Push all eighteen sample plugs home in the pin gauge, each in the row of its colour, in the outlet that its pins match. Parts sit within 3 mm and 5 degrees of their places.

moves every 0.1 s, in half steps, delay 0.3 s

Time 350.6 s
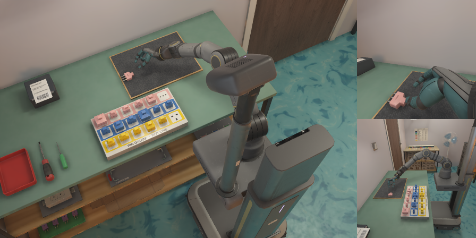C559 R440831533433564463452499588016t513519605i513559605m505536562e532764478

R492512494
R479524489
R464542481499502499500
R457548479
R464552481
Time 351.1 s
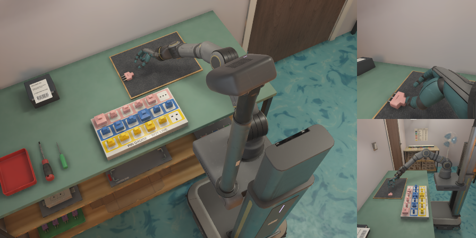C559 R440831532433564463452499588016t513519605i513559605m505536562e532764478

R477548486500502500500
R489538494
R497528497
R500516500
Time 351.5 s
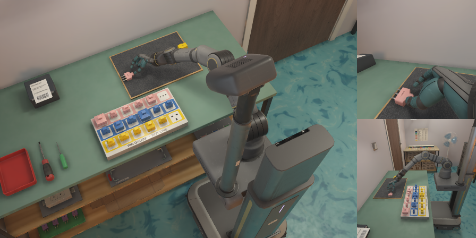C559 R433838529433564463452500588016t513519605i513559605m505536562e528769479

hold
hold
hold
R501502501t500503500i499497500
